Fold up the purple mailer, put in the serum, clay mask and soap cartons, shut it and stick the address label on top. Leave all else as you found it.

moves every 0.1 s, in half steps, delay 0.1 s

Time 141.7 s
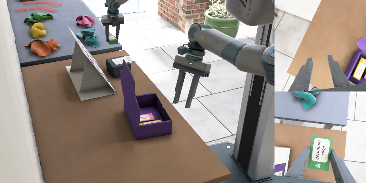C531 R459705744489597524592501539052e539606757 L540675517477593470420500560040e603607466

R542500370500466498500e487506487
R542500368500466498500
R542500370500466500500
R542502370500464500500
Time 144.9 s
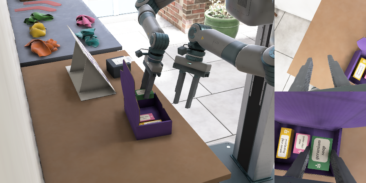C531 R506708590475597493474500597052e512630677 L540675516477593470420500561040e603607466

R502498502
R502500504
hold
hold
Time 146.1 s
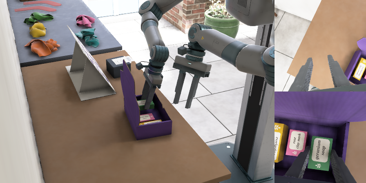C531 R507728590475597494474500597052e518639676 L540675516477593470420500560040e603607466

R500534502
R502526502
hold
R502506502500500500509
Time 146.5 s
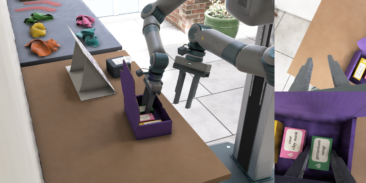C531 R507733590475597494474500597052e520642676 L541675516477593470420500560040e603607466

hold
hold
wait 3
R500452502 L492498510500514498500
R500406502e469458513 L483500519498530494500
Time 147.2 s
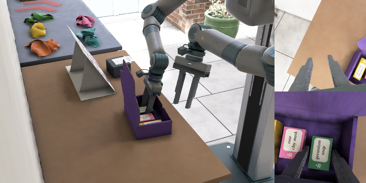C531 R507733590475597494474500597061e520642676 L541675516477593470420500560040e603607466

R498368504e459440518 L477500523498542492500
R498366510500498500497e457434518 L475500525498546490500
R495388514502486498500 L475500525500546490500
R493416516504472498500 L475500525500546490500
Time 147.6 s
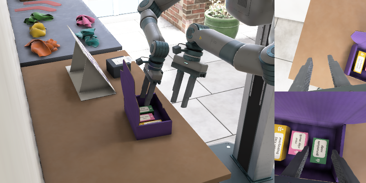C531 R506713591475597493473500596058e512631679 L536675519475594475437504578040e600605467

R491440522508460496500 L475500525500546490500
R489450525508456496496 L475500525498544490500
R487452527508454494500 L477500525498544490500
R485454529508454496497 L477502527498544492500
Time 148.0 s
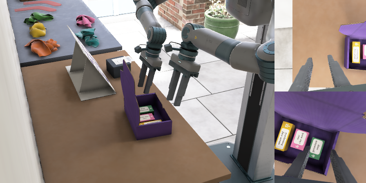C531 R504702594479597491452497588054e508622684 L532676523475595481460508591040e597604468

R487454529508452496500 L477500525498546492500
R487456529508452496500 L477500525500546492500e474484509
R487454529508452494500 L477500523500546490500
R485454529508454494495e483442523 L477500525500544490500
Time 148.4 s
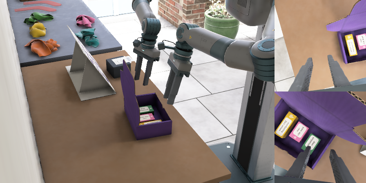C531 R502694599484598491429495571051e505613689 L528676527476596487487510599040e594602469

R487454529508454494500 L477500525498544490500
R485454529508454496500 L477500525498546490500
R487456529508454496500 L477502523498546490500
R485458527508454496495 L477500523500546492500
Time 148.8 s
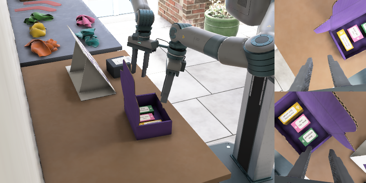C531 R499688603489599491414495551046e503606692 L524677531479597491511511599040e590600470

R483462523508454496500 L479500523500544492500
R479466519508452496500 L479500521500544492500
R475470513508452496500 L479500519498544490500
R464472508508454496497 L479500517498546490500
